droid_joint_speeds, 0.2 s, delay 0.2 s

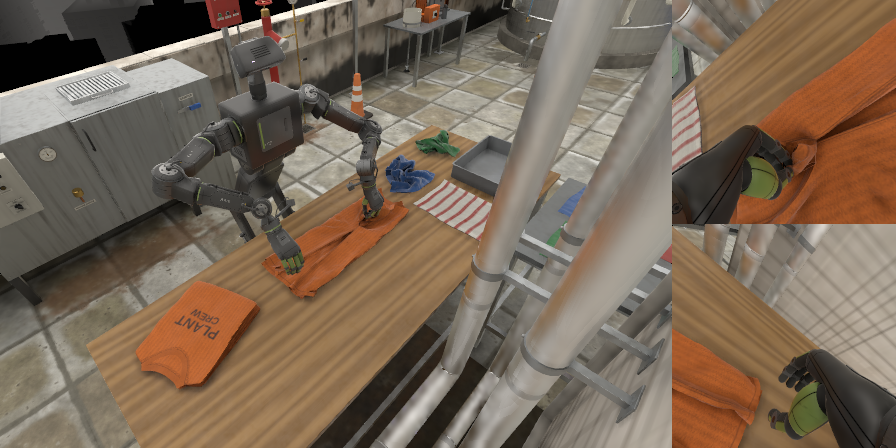R joints 105 61 -122 108 55 -48 64, 523 -296 153, 0 -1 -100, 100 0 0, 40, tips 15 20 124, 21 74 126, 4 74 125, -13 75 122, -28 77 109. L joints 52 38 -66 101 49 -86 59, 454 155 46, -39 -2 -92, -92 -5 39, 0, tips 17 -44 122, 22 -57 126, 4 -54 124, -13 -51 122, -28 -52 109. Torso joints 459. Base. Camera 1244 -748 1113, -54 49 -68, 70 71 -4

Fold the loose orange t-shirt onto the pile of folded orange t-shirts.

[0.00, 0.00, 0.00, 0.00, 0.00, 0.00, 0.00, 0.59, 0.000, 0.000, 0.000, 0.000, 0.000, 0.000, 0.000, 0.000, 0.000, 0.000, 0.000, 0.000, 0.000, 0.000, 0.000, 0.00, 0.00, 0.00, 0.00, 0.00, 0.00, 0.00, 0.67, -0.004, 0.032, 0.001, -0.004, -0.019, -0.001, 0.003, -0.019, 0.001, 0.000, 0.007, -0.005, 0.002, 0.008, -0.001, 0.000, 0.000, 0.000, 0.00]
